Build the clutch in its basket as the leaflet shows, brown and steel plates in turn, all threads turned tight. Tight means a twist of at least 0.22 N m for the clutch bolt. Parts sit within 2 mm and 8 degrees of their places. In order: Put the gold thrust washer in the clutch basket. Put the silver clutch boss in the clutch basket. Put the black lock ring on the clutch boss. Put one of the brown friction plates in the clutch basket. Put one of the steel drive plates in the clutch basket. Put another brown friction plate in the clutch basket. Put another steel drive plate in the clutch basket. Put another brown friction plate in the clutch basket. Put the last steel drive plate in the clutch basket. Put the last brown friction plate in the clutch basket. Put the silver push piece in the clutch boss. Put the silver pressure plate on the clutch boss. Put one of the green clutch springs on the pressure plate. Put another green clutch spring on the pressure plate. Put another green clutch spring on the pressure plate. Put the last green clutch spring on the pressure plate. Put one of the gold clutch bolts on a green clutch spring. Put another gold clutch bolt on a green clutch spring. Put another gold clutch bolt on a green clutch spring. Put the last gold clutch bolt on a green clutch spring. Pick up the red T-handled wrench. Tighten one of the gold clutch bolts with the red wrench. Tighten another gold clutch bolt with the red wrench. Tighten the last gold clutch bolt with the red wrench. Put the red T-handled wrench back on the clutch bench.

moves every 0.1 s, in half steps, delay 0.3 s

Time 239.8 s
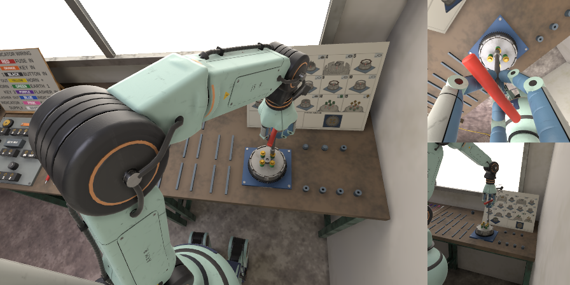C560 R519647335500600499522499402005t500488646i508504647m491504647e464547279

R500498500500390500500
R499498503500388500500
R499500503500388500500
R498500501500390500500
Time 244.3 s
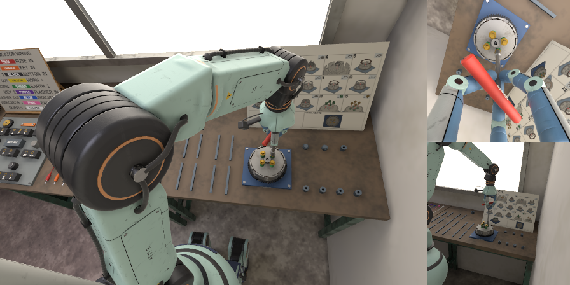C560 R519650336500600500527501596005t500488646i508504647m491504647e465547281

R502500499500606500500
R502500499500604500500
R501500497500602500500
R501500497500584500500
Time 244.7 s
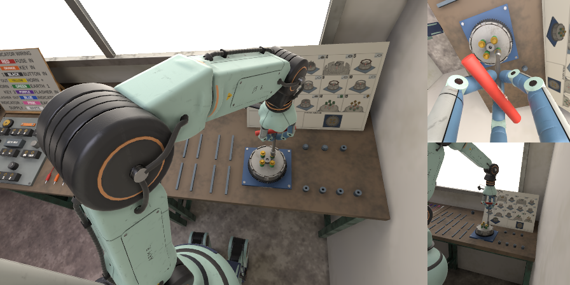C560 R519650336500600500587500549005t500488646i508505647m491504647e465547281

R499500498500560500500
R500500500500534500500
R500500500
hold
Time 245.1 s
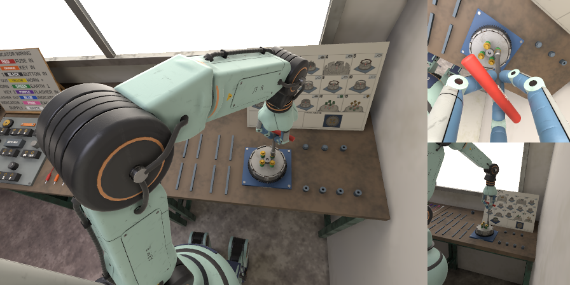C560 R519650336500600499599500483005t500488646i508505647m491504647e465547281

hold
R497502499t500506497i494496497m506496497
R496502500t500501500i499500500m501500500
R496500497t500498500i502501500m498501500
R501502493500502500500t500496500i503502500m496502500
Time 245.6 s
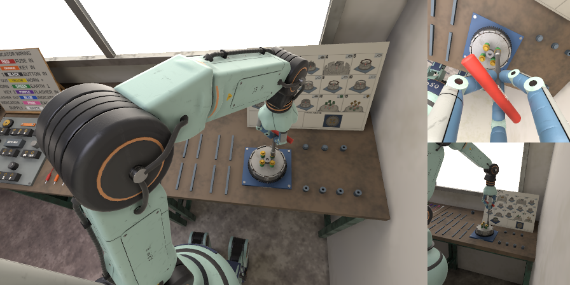C560 R519650336500600499596500474004t500488646i508505647m491504647e465547281

R501502486500512500500t500489500i511506499m489506499
R501500481500524500500t500487500i513507499m489506500
R500498479500538500500t500494500i509505499m492505500
R494500481500552500500i504502500m497502500
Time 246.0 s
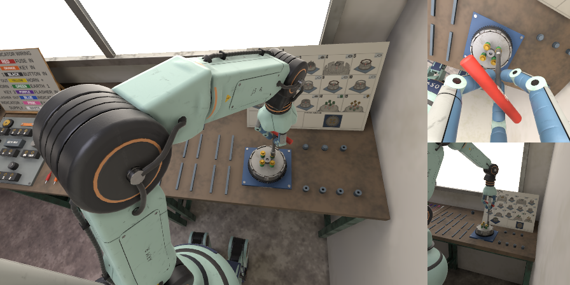C560 R519651335500600500596500472011t500485646i511506647m489506647e465547280

R489500488500568500500
R485500497500580500500i499500500
R483500502500584500500
R485500506500586500500
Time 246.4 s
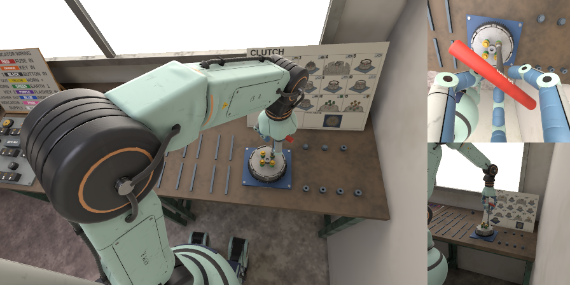C560 R518651330500600500582500442031t500477646i521512646m480512647e464546278

R488500511501588502500
R489500513501582502500i499500500
R491500509500560500500
R496500505500536500500i496501500
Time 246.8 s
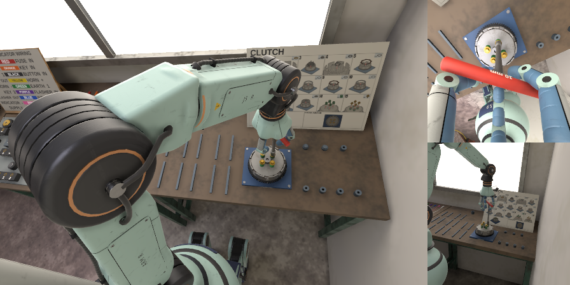C560 R515651331500600499532499405031t500477646i521511647m480511647e462545277

R499500503500518500500t500499501
Ri493501499
hold
Ri492501498
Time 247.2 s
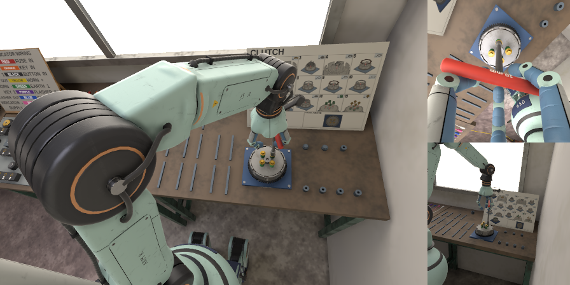C560 R513651333500600500494500400032t500478646i524511647m480511647e462545277

R502500499500498500500i492501498
R504500495500474500500i491501498
R507500492500446500500
R513500495500426500500
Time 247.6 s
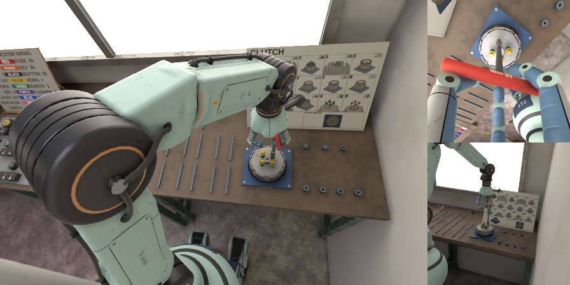C560 R514651333500600500494500400032t500477647i523511647m480511647e462545277

R521500505500420500500i501499500
R521500514500434500500i504499501
R514500517500452500500i505499501
R508500514500474500500
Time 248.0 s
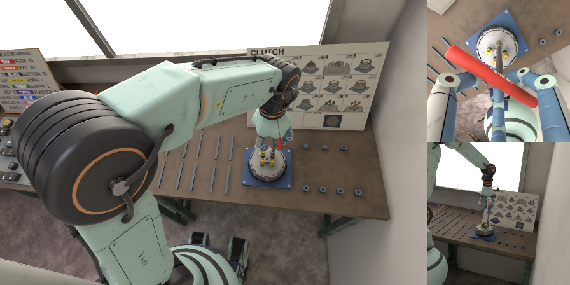C560 R516651332500600500537500407028t500477647i515512646m480511647e462546277

R505500509
R503500505
hold
hold
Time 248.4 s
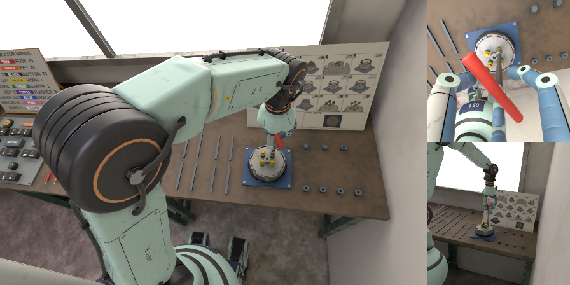C560 R518651335500600500563500422029t500477647i519511646m480511647e465547280

hold
Rt500506499i496498500m504498500
hold
Rt500506500i496498500m504498500
Rt500504500i496498500m504497500
Rt500504500i496498500m504497500
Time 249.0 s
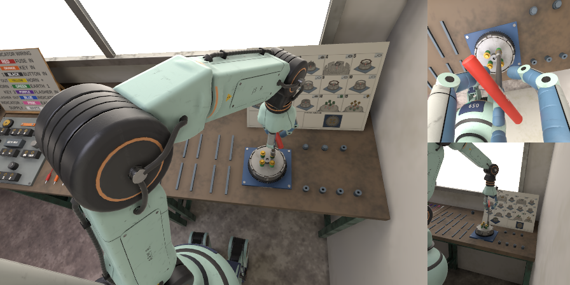C560 R519651336500600500563500422029t500478647i519511646m481511647e465547280

Rt500505500i496498500m504497500
Rt500505500i496497500m505497500
Rt500505500i496497500m505498500
Rt500505500i496497500m505498500
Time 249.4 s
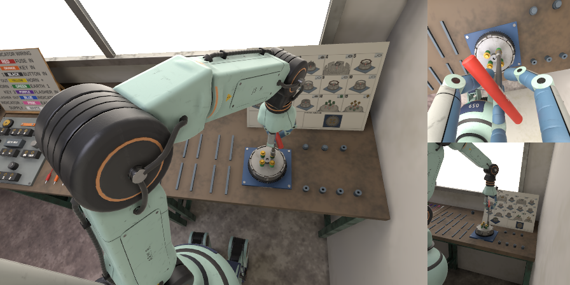C560 R519651336500600500563500422016t500485646i514508647m485508647e465547280

Rt500500499i497499500m501500500
Rt500504498i494497497m506496497
Rt500508495i489494493m511493493
Rt500511494i486492490m515492490
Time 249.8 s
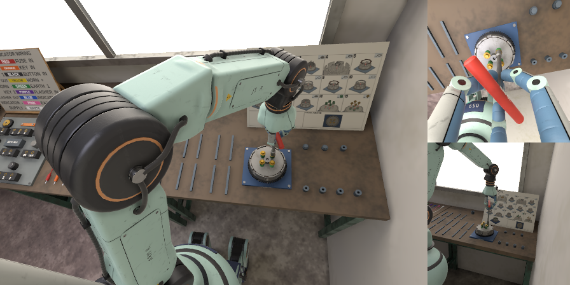C560 R519650336500600500563500422007t500489647i511506648m489506648e465547280

hold
Ri487493492
Rm513493492
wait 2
R498498501500496500500
R498496501499492498500
R498488501499492498500
R500480500500492500500
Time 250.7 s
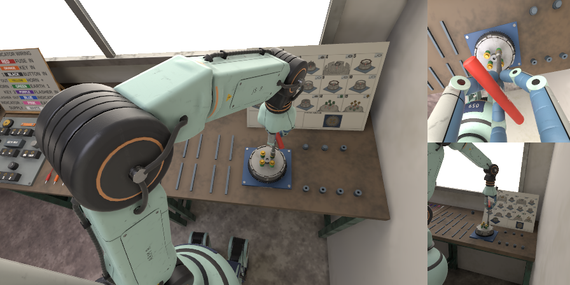C560 R519651336500600500563500422004t500491646i510505646m491505646e465547280

R499474498500482500500
R496472497500468500500
R495476498500442500500
R494484497498418501500
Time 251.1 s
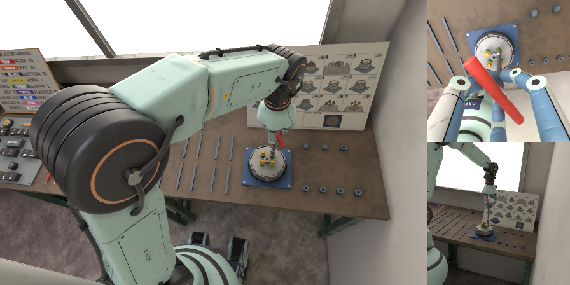C560 R519648336500600499568499427004t500491646i510505646m491505646e464547280

R494488494498406501500
R494492494500404500500
R492494493501404502500
R490494494498402501500
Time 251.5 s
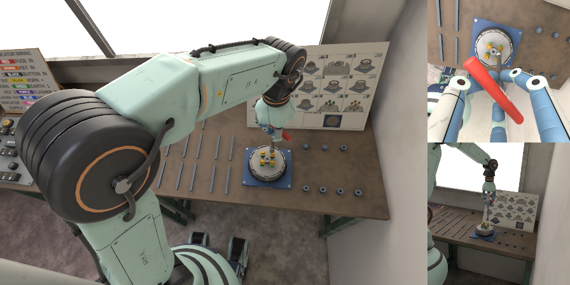C560 R517644335500600499595499467004t500491646i510505646m491505646e463546278

R492494493500402500500
R492496493500404500500
R492498493500404500500
R490498494498402501500
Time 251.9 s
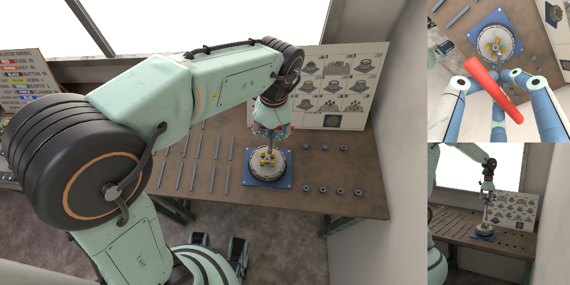C560 R516642334500600499592500539004t500491646i510505646m491505646e461545276

R490500494498402501500
R491500491500404500500
R491502491500404500500
R492502493500404500500t500509496i486494492m514493492
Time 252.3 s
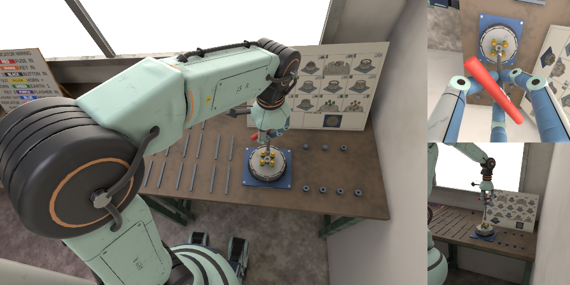C560 R514642332500600499543501590004t500491646i510505646m491505646e459544274

R491504496500404500500
R492504493500402500500
R492506493500402500500
R493508495500408500500
